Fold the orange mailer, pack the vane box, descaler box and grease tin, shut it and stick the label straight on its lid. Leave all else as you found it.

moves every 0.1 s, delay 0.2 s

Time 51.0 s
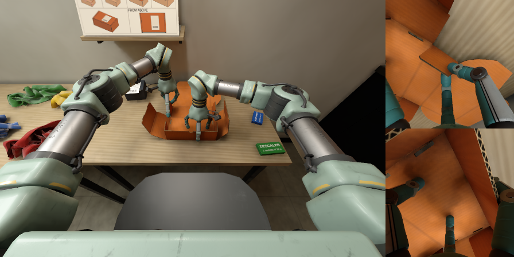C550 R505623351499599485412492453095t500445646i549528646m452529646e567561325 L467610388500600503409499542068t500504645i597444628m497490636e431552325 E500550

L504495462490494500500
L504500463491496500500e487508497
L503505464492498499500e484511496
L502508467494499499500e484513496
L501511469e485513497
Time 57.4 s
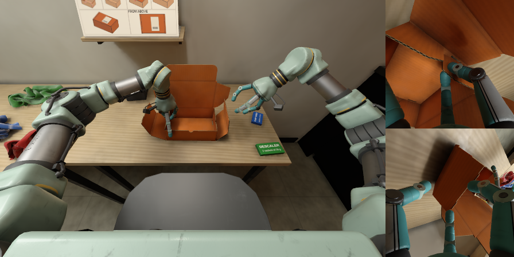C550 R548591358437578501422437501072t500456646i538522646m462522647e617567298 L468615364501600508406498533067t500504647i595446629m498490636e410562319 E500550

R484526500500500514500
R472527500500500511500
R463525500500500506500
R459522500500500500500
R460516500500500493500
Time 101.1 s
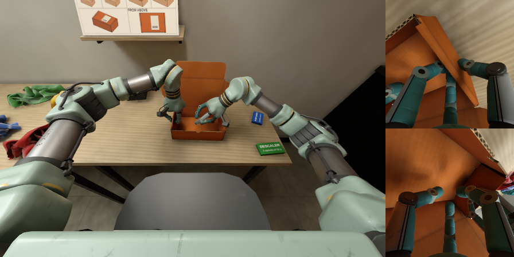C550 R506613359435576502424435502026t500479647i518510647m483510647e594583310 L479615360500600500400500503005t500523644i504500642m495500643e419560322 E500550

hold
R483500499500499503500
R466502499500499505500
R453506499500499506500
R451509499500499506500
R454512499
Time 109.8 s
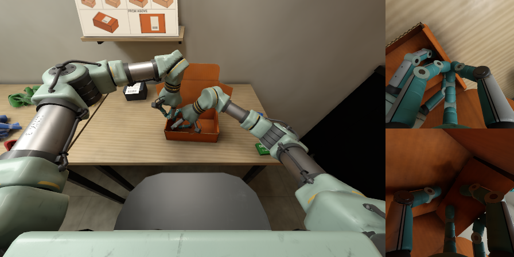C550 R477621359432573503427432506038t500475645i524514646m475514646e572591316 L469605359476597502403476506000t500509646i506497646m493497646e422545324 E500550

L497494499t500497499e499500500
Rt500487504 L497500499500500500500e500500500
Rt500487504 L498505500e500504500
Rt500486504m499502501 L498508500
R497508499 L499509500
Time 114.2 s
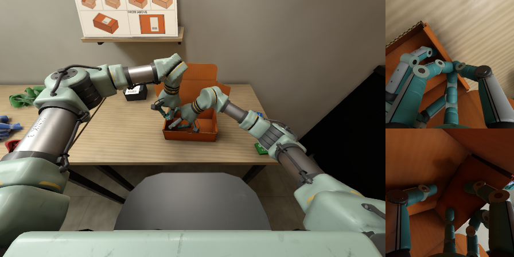C550 R475620360430571505429430505059t500467645i533519647m466521647e570592317 L468607361476597503403476506000t500510646i505502641m495502641e420548325 E500550

Rt500460499 L497497499t500478488i477508487m522507487
R495511497i510516499m492514499 L498492499t500481491i482506491m518505491
Rt500493502i493495499m507494499 L497489499t500501499i499496503m501496503
Rt500513498i474481493m526480493 L496486499t500498499i500497502
Rt500527491i458471482m542470483 L496486499t500483491i484507490m516506490
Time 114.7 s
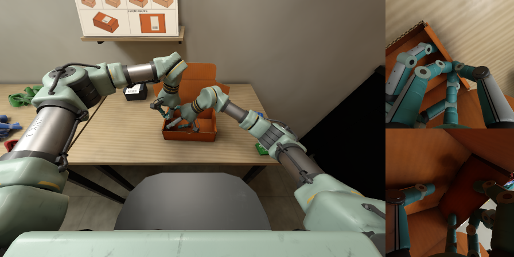C550 R475619360430571505429430504078t500463644i542529647m457531647e571592316 L468606359476597502403476506000t500509648i505500645m494500645e421546324 E500550

R497508497t500525491i462474481m538474482 Lt500472482i470516473m530515473
Rt500487504i512505505m489505505 Lt500467475i464520461m536520462
Rt500473509i528516513m469517513 Lt500469476
Ri528517512m471518512 Li465520463
Rt500483503m480513504 Lm535519464
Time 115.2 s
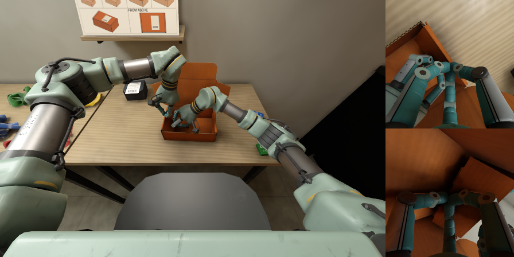C550 R475621358432573502427432506019t500478642i513507639m486507640e571591315 L467602359476597502403476507000t500506646i504497646m495498646e420544323 E500550

Rt500484502i506504501m488509501 Lt500473480i469519468m531518469
R500499500500500500500t500483501i504502500m491507500 Lt500479485i475516477m525514477
Rt500480502i502501500 Lt500485490i482512485m518511485
Rt500478503 L500499499t500491494i489507491m510506491
Rt500479503m498504501 Lt500498498i497502497m502502498
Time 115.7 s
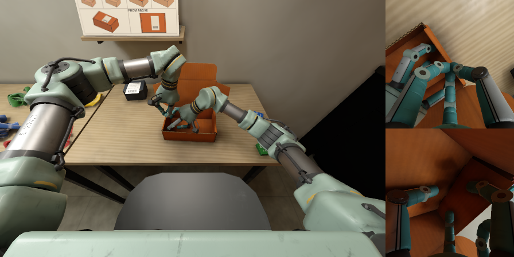C550 R475620358431573503428431505062t500469643i535520647m460522647e571591316 L467602359476597502403476507000t500506646i505497646m494498645e420544323 E500550

Rt500480503m500504501 Lt500500499i499501499m500501499
Rt500480503m501503501 Li499501499
R503508499m502503500
R504515499500500500500t500480502m503503500 L500500500
R505517499t500480503m504503500
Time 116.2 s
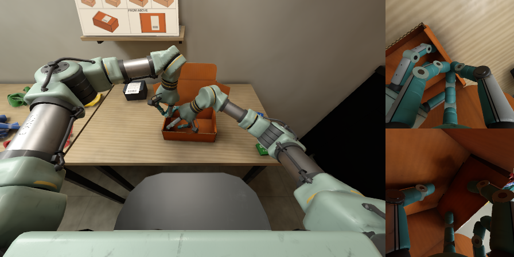C550 R474619359431572504428431504067t500463645i536521647m459522647e571591316 L467602359476597502403476507000t500509646i506497646m492497645e420544323 E500550

R504516500500500500500t500479503m505502500 Lm502501499
Rt500476504m505500500 Lt500497499
Rt500473504
Rt500472504m503499500 Lm503501499
Rt500470504m503499500
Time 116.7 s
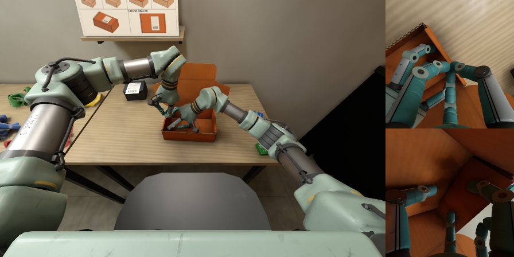C550 R475620359431572505428431504062t500468643i536521647m464523647e571592316 L467602359476597502403476506000t500509646i506496646m492497645e420544324 E500550

Rt500469504 Li497502499m503502499
Rt500467504m502499500
Rt500466503m501499499 Lt500497499
Rt500465503i499500500 L499500501
Rt500465503m500500499 Lt500502501i502500501m498499501
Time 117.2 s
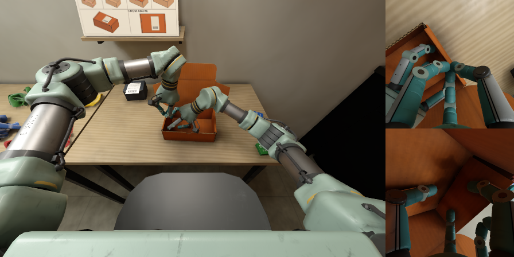C550 R475620359431572505428431504060t500467644i536520647m466521647e571592316 L467602359476597502403476507000t500509646i506496646m493497646e420544324 E500550

Rt500464503m498500500 Lt500498501i499501501m502502501
Rt500463502 L499500501t500497500i499502500
Rt500462502 Li498502500m504502500
Rt500462502 Lt500496497i495503497m505503497
Rt500461501i499502500 Lt500495497i494504496
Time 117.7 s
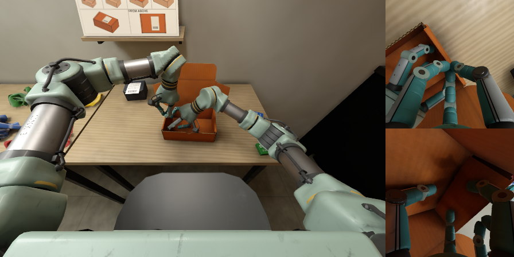C550 R475620359431572505428431504060t500466644i536519646m466520646e571591316 L467602360476597502403476506000t500509648i507496647m493497648e420544324 E500550

Rt500457500i502504500m497502500
R501514500t500456500i503504501 L498501500i495504497
R501514500t500456499i504505500m496502500 L495502500
R500514500t500456499m497502501 L494503501
R500514500t500455498i504505500 L493503501t500496498i495503497
R500514500 L495504501
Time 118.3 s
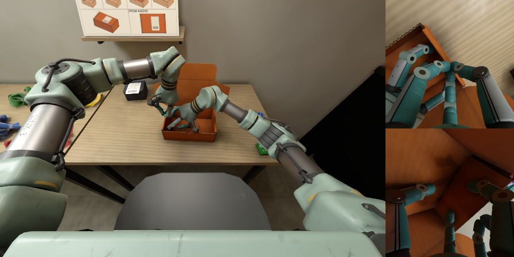C550 R475619359431572505428430504065t500464644i537521646m462521646e571591316 L466603360476597502403476506000t500508647i506497647m493497647e419544324 E500550

Rt500456498 L497505500
R500515500499500499500i502504501 L498506500
L499505500
R500516500499500498500 L499504500
R500516500499500497500m500502500 L499503501
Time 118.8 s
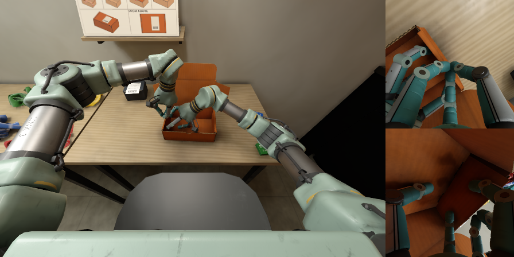C550 R474619359431572504428431504068t500461644i538521646m462521647e570591317 L465605360476597502403476507000t500508647i506497647m493497647e418546323 E500550

R499516500 L499503501
R499517500499501496500 L499504501
R499517500m500503500 L499505500
R498517500499500496500i501506501 L499505500i496502498
R498517500499500496500t500459498 L498506500
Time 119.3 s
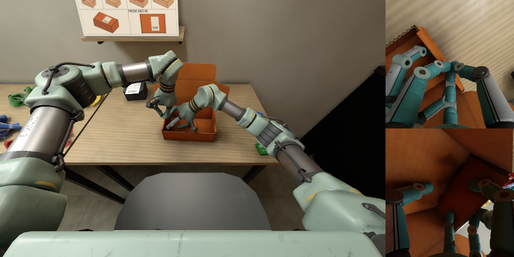C550 R473619360433574504426433504068t500461644i538520646m462520646e569590318 L464606360476597502403476506000t500509647i506498646m493498646e418546324 E500550

Ri501507501m500504500 L498507500
R498517500i501508502m499505501 L498508500
hold
Rt500459499i501509502 Lt500496497
Rm499506502 L499507500m504500498
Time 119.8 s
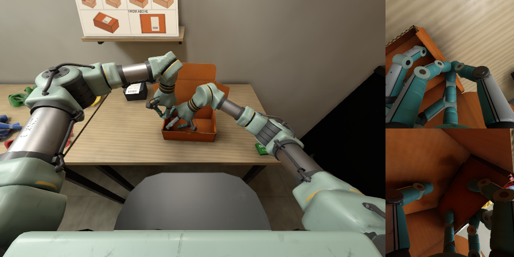C550 R473619360434575504425434504067t500461644i538519647m462520646e568589319 L464606361476597502403476506000t500510647i506499646m493500646e418547324 E500550

Ri502511501 Li496500498
Rm499507502 Lt500495498
Rt500460499i502512501m499508501 Lt500495498i497499499
hold
Ri502513501m498509501
L500505500t500496498
Ri502514501m498509501 L502504500m503499499
Rm498510501 L503503499i497498499
Ri502514501 L505501499
R497516500500500498500i502515501 L506500499
Rm498511501 L506500499
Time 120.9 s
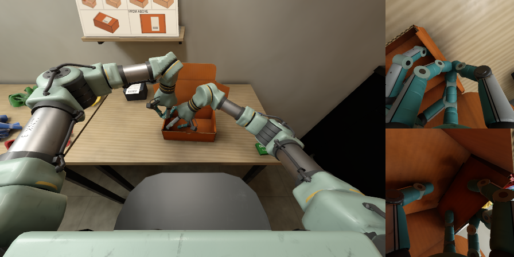C550 R473619360434575504425434504067t500461645i538520647m463520646e568589319 L464606361476597502403476506000t500511647i506500645m493501645e418547324 E500550

Ri502516501m497511501 L505502499
R497516500i502516500 L502505500t500496498
Rm497511500 L501508500m503498499
Ri502516500 L500510500
Rm497512500
